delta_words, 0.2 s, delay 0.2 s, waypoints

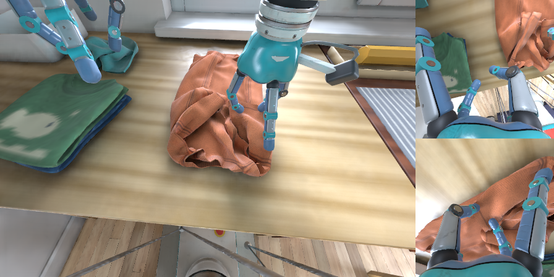R 84 204 210, -2 100 0, -99 -2 -10, 28, tips 0 -21 124, 93 0 111, 0 20 123, -93 0 112. L -146 94 209, 7 100 -2, 90 -6 42, 26, tips 0 20 123, 96 0 109, 0 -19 123, -95 0 110. Base. Head 0 56. Camera 239, 0 83 56, 100 0 0

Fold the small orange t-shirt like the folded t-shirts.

R left 2 down 18 near 2 tipaway 0 open 1t500500500i503500497m500500500r497500497 L down 1 away 1 open 1t500501500i501500499m500499500r499500499 B501500500 E500497
